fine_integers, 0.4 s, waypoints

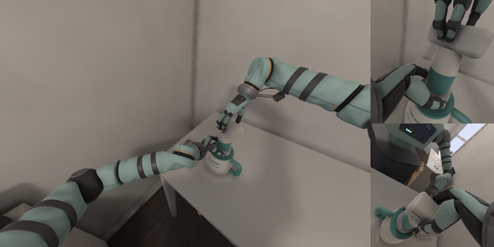R 549 -163 234, 1 0 -100, -45 89 -1, 51, tips 13 7 105, 17 70 106, 3 71 105. L 544 -154 119, 0 -87 -50, -100 0 0, 60, tips 12 -6 105, 20 -79 107, 6 -79 106. Base. Head 0 26. Camera 202 -1 522, 78 0 -62, 0 -100 0
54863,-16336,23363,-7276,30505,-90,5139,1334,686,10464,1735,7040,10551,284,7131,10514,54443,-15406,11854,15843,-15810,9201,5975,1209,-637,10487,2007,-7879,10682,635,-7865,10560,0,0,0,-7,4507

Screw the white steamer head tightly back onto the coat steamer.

54850,-16317,24403,-7361,30503,-39,5372,1319,506,10464,1744,7222,10560,306,7305,10526,54346,-15429,11800,15846,-15778,9185,4480,1675,-5145,9085,1774,-6328,10792,577,-5089,10025,3,23,6,-4,4508
